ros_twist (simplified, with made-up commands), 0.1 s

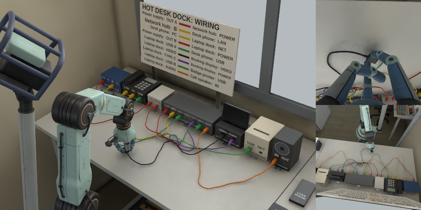R 337 119 32, 7 11 -99, 51 85 13, 25, tips 0 28 102, 15 5 148, -16 6 149. Base. Camera -504 -883 1179, 59 56 -58, 65 -76 -7

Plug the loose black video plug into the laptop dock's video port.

twist: {linear: {x: 0.040, y: -0.017, z: 0.001}, angular: {x: 0.00, y: 0.00, z: -0.58}}
gripper: {position: 0.010}
thumb: {thumb_x: 0.000, thumb_y: 0.000, thumb_z: 0.000}
index: {index_x: 0.000, index_y: 0.000, index_z: 0.000}
middle: {middle_x: 0.000, middle_y: 0.000, middle_z: 0.000}
cmd_vel: {linear: {x: 0.000, y: 0.000}, angular: {z: 0.00}}
